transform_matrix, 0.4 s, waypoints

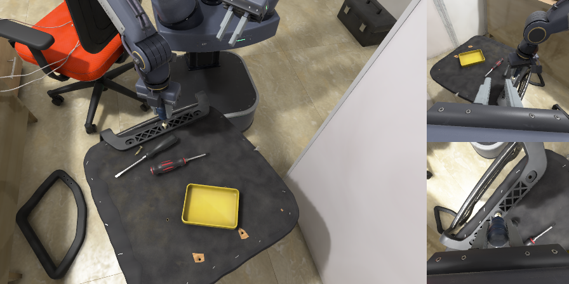R 447 -272 637, 0 0 -100, 49 87 0, 30. L 399 -77 836, 56 -59 -57, -73 -69 0, 26. Camera 943 -277 1275, -48 17 -86, 25 97 6
right matrix: -0.871 0.491 -0.002 0.447 0.491 0.871 -0.003 -0.272 0.000 -0.003 -1.000 0.637; gripper: 0.030
left matrix: 0.396 -0.726 0.563 0.399 -0.417 -0.688 -0.594 -0.077 0.818 0.001 -0.575 0.836; gripper: 0.026

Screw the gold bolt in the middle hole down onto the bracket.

right matrix: -0.123 0.992 0.000 0.448 0.992 0.123 -0.001 -0.272 -0.001 -0.001 -1.000 0.634; gripper: 0.000
left matrix: 0.389 -0.728 0.564 0.399 -0.419 -0.685 -0.596 -0.077 0.820 -0.004 -0.572 0.836
